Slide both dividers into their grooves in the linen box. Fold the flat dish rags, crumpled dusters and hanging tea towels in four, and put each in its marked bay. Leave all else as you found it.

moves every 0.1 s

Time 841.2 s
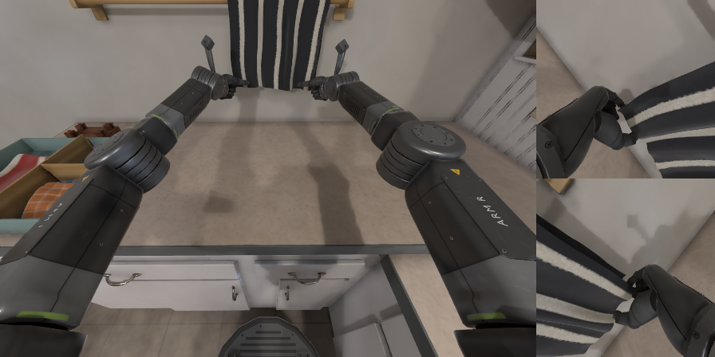C544 R538560440429523566570523567030t515516624i515577626m506544574r490541566l478539559e566551313 L474558437570524567571475434029t515484624i515422625m506457574r490460566l478460559e438555313 E500542

Rt500501500i500498500m500500499r501500500 Lt500499500i500501500
Rt500501500m500499500 Lt500496500i500503500
Rt500501500i500498500m500500501 Lt500499500i500501500
Rt500502500i500496500m500500501 Lt500498500i500502500
Rt500507499i500492499m500500498r499500498l501500499 Lt501493499i501507499m500500498r500500498l501500499
Rt500501500i500499500m500500499r499500500l501500500 Lt500499500i500501500m500499500r499500500l501501500
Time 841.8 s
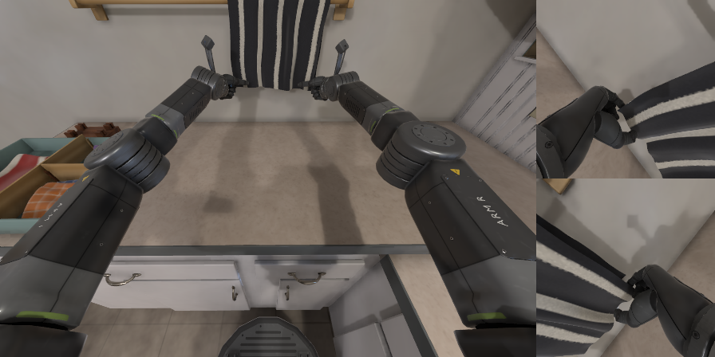C544 R538560439429523566570523567024t515519624i515572626m506543574r491541566l479539559e566551313 L474558437570524567571475434024t515480624i515426625m506457574r490460566l478460559e439555313 E500542

Rt500501500i500499500m499500500 Lt500494499i500505499m500500499r500500499
Ri500499500m500500501 Lt499500500i499501500m500500501r500500501
Rt500505500i500494499m500501500r500500499 Lt500497500i500503500
Rt500503500i500499500m500500501r500499500 Lt500501501i500498501m500500501
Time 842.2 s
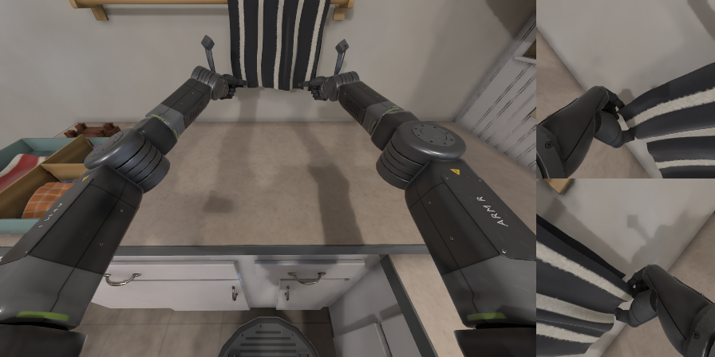C544 R538560439429523566570523567021t515521624i516570625m506543574r490540566l479539559e566551313 L474558437570524567571475434019t515477624i515429625m506457573r490460566l479461559e439555313 E500542

Rt500505499i500496499m500500499r500500499 Lt500499500i500501500
Rt500500501i500501500m500500501r500500501 Lt501494499i501506499m500500499r500500499l500499499
Rt500501500i500499500 Lt500498500i500504500m500500501r500499500l500500501
Rt500505499i500495499m500500499r500500499l500500499 Lt500497500i500502500m500499500r500500499l500500501
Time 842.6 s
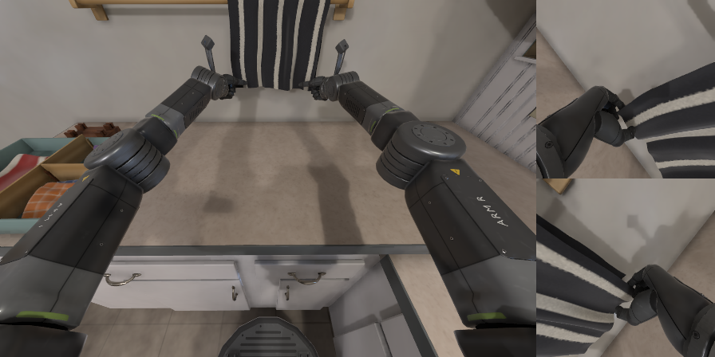C544 R538560439429523566570523567018t515524625i516568625m506543574r490540566l479539559e566551313 L474558437570524567571475434014t515473624i516432625m506457573r490460566l479461559e439555313 E500542

Rt500502499i499501500m500500501r501500500l500499500 Lt499502501i499498501m500500501r500500501l500500501
Rt500506499i500496499m500500499r500500499l500500499 Lt500498500i500502500
Rt500498501i500502501m500500501r500500501l500500501 Lt500493499i500507499m500500498r500500498l500500498
Rt500503500i500497500m500500499r500500499l500500499 Lt500498500i500503500m500500501r499500500l501500500
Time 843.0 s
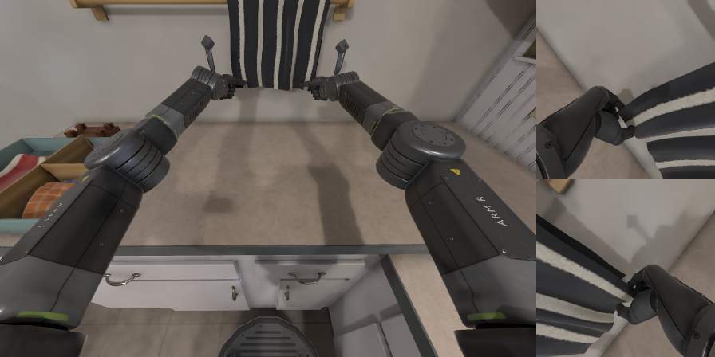C544 R538560439429523566570523567013t515528624i516567625m506543574r490540566l479539559e566551313 L474558437570524567571475434009t515470624i516435625m506457573r490460565l479461559e439555313 E500542

Rt500500501i500500501m500500501r500500501l500500501 Lt500497499i500503499m500499500r500500499
Rt500503500i500497500m500501500r499500500 Lt500502501i500499501m500500501r500500501l500500501
Rt500499500i500501500m500500501r500500501 Lt500501500
Rt499500500i499500500 Lt500501500i500499500
Rt500505499i500495499m500500499r500500499l500500499 Lt500493498i500507498m500500499r500500499l500500499
Rt500502500i500497500m499500500r500500499l501500500 Lt500499500i500502500m500500501r500500501l501500500
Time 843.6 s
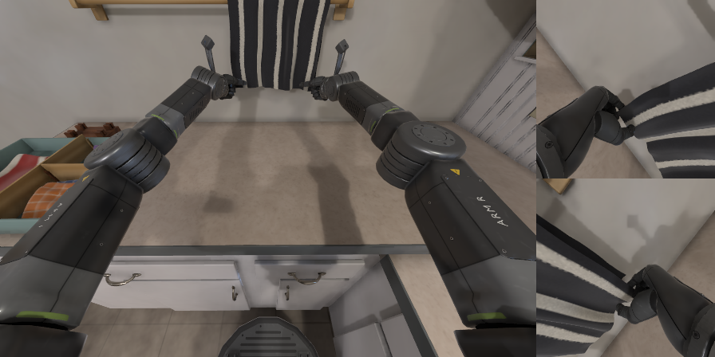C544 R538560439429523566570523567010t515529624i515565625m506543574r490540566l478539560e566551313 L474558437570524567571475434009t515470624i516436625m506457574r490460566l478461560e439555313 E500542

Rt501504499i501497499m500500499l500500499 Lt500495499i500505499m500500499r500500499l501500499
Rt500498501i500501501m500500501r500500501l501500500 Lt501493498i501508498m500500497r500500497l501500498
Rt500501500i500499500 Lt501488497i502512496r500500497
Rt500506499i500493499m500500498r500500498l500500499 Lt499504501i499496501m500500502r500500501l500500501
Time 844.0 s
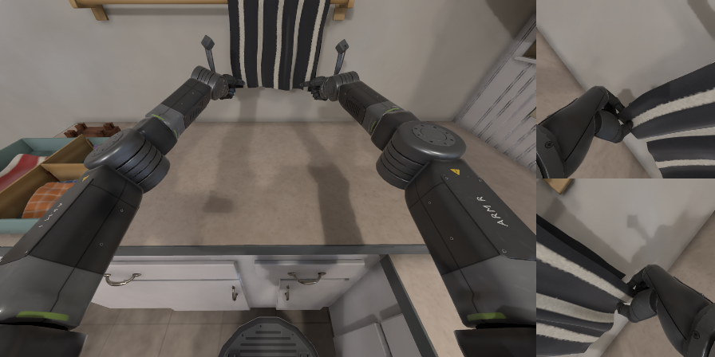C544 R538560439429523566570523567007t515531624i516562625m506543574r490540566l479539559e566551313 L474558437570524567571475434000t516461622i517446623m507457571r490460563l479461557e439555313 E500542

Rt500501500i500499500m499500500r500501500l500500501 Lt499505502i499495502m500500503
Rt500498501m500500501r500500501 Lt500500501i500500501m499500500r500499500l500499500
Rt500498501i500502501r500500501l500500501 Lt500502501i500498501m500500501r500500501l500500501
Rt500501500i500499500m501500500 Lt500500501i500499500
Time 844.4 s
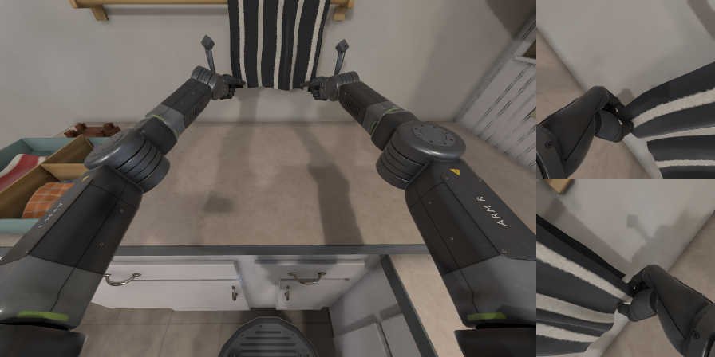C544 R538560439429523566570523567006t515532624i516561625m506543575r490540566l479539560e566551313 L474558437570524567571475434001t515465624i516441625m506457573r490460565l479461559e439555313 E500542

Rt500501500i499500500 Lt500502501i499498501
Rt500504499i500497499m500500499
Rt500501500i500500501m499500500 Lt500499500i500499501
Ri500499500 Lt500498500i500501500
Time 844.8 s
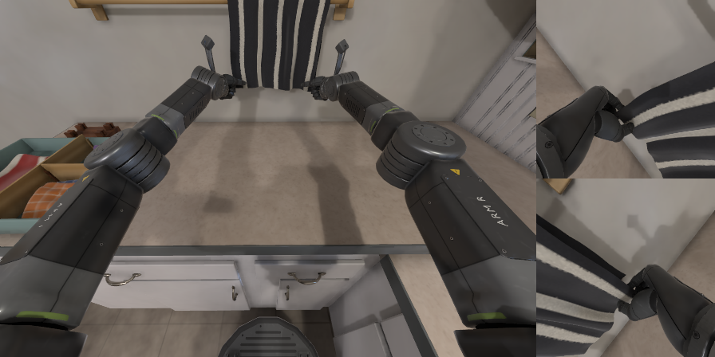C544 R538560439429523566570523567002t515535624i516560626m506543574r490540566l479539560e566551313 L474558437570524567571475434003t515466624i516440626m507457574r490460566l479461560e439555313 E500542

Rt500505499i500495499m500500499r500500499l500500499 Lt501493498i501506498m500500499r500500499l500500499
Rt500502501i500497500m500500501r499500500l501500500 Lt500499500i500502500m499500500r499500500l501500500
Rt500503499i501496499m501500500r500500499l500500499 Lt500496499i500505499m500500499r500500499l500500499
Rt500507498i501492498m500500498r500500498l500500498 Lt500493498i501508498m500500497r500500497l500500498
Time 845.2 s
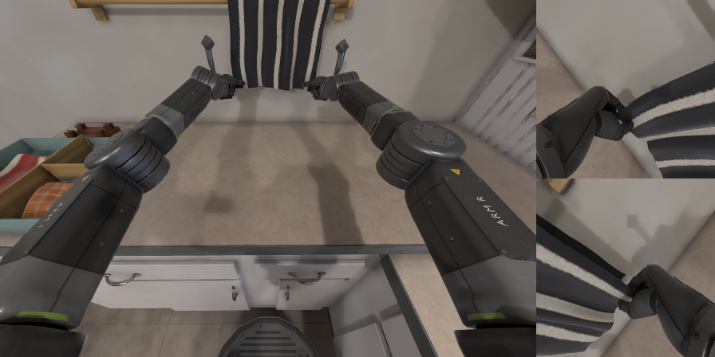C544 R538560439429523566570523567000t515538624i516555625m507543574r490540565l479539559e566551313 L474558437570524567571475434000t515462624i516444625m506457574r490460565l479461559e439555313 E500542

Rt501513495i502486495m500500497r500500497l501500497 Lt501487496i502513495l501500497
Rm500500497r500500497 Lm500500497r500500497
Rm500500497r500500497l501501497 Lm500500497r500500497l501499497
Rm500500497r500500497 Li502510496m500500497
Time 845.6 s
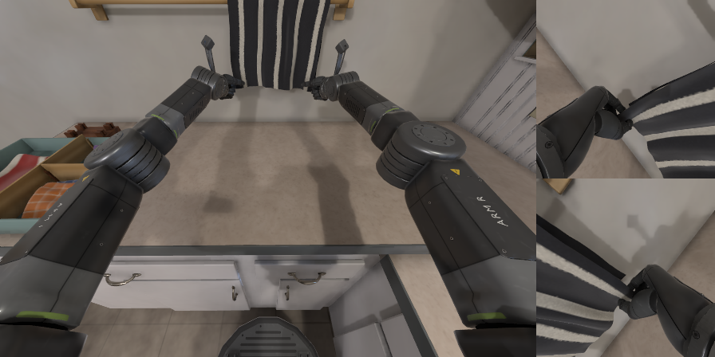C544 R538560439429523566570523567000t515539623i517553624m506544570r490540562l479540556e566551313 L474558437570524567571475434000t516459623i516446624m506456570r490460561l479461556e439555313 E500542

Rm500500497r500500497l500500498 Lt501489496m500500497r500500497l500500498
Rt501512496m500500497r500500497l500500498 Lm500500497r500499497l500500498
Rm500500497l500500498 Lm500500497l500500498
Rm500500497r500501498l500501498 Lm500500497r500499498l500499498
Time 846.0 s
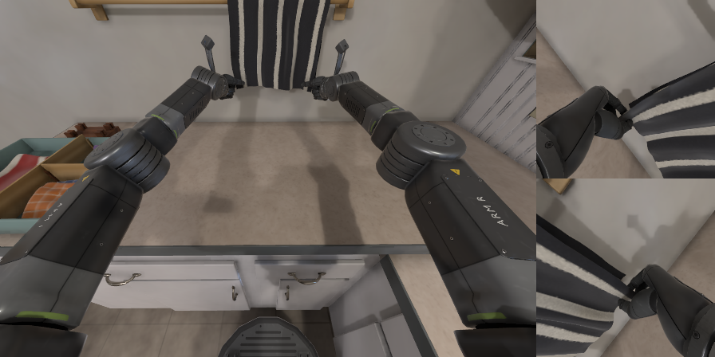C544 R538560439429523566570523567000t515539624i516553625m506544566r490540559l479540553e566551313 L474558437570524567571475434000t516459623i517446624m507456566r490459558l479460553e439555313 E500542

Rm500500497r500501498l500501498 Lm500500497r500499498l500499498
Rm500500497
Rm500501498r500501499l500501499 Lm500499498r499499499l500499499
Rl500501499 Lr499499499l500499499
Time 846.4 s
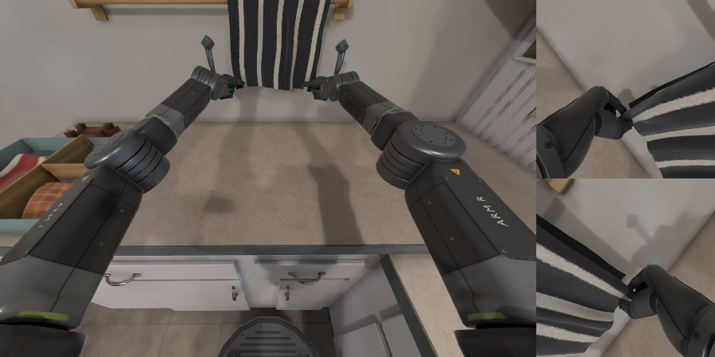C544 R538560439429523566570523567000t515539624i516553625m507544563r490541557l478541551e566551313 L474558437570524567571475434000t516459623i517446624m507456563r490458557l478459551e439555313 E500542

Rm500501499r499501499
Rr499501499 Lr500498499
Rr499502499 L501498498
hold
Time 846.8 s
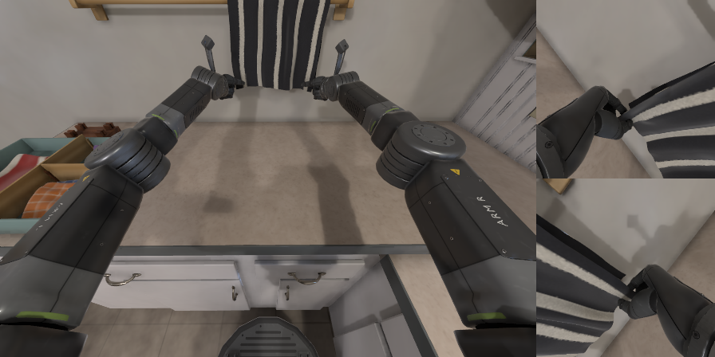C544 R538560439429523566570523567000t515539624i516553625m507545563r490543556l478542551e566551313 L475558437570524567571475434000t516459623i517446624m507455563r490457556l478458551e439555313 E500542

hold
hold
hold
hold
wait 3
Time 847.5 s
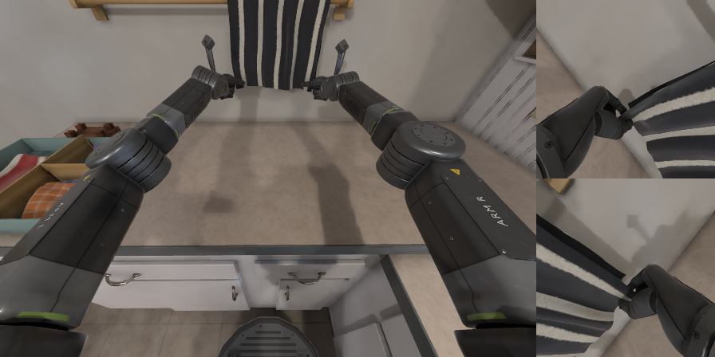C544 R538560439429523566570523567000t515539624i516553625m507545563r489543556l478542551e566551313 L475558437570524567571475434000t516459623i517446624m507455563r490457556l478458551e439555313 E500542

hold
hold
hold
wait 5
R499496492 L499497493
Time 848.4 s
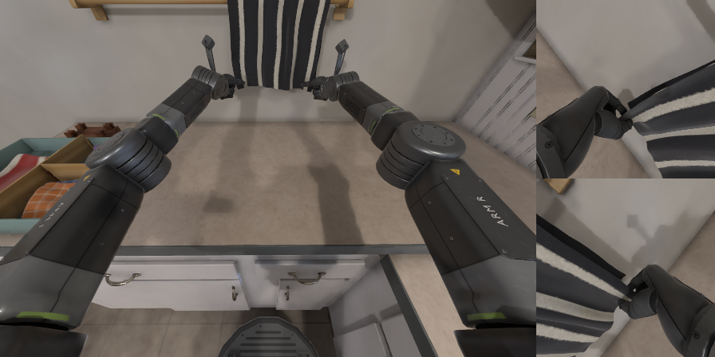C544 R538560439429523566570523567000t515539624i516553625m507545563r489543556l478542551e566551313 L475558437570524567571475434000t516459623i517447624m507455563r490457556l478458551e439555313 E500542

R499495487499500500500 L499496488499500500500e483500498
R501494480498500500500 L499496481498500500500
R500494475497499500500e535484489 L499495476497501500500
R501494471496499500500 L499496473496501500500
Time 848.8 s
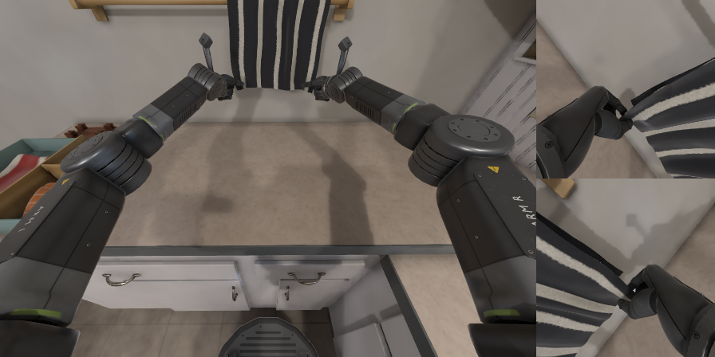C544 R538558433429525565570525567000t515539624i516553625m507545563r489543556l478542551e577547310 L474557431570526566571473435000t516459623i517447624m507455563r490457556l478458551e429556312 E500542

R500493469495499501500 L498495472496502500500
R500494469495499501500 L499496472496502500500
R500494469495498501500 L498496472496502499500
R500495470495498500500 L499496472495502499500e478498492
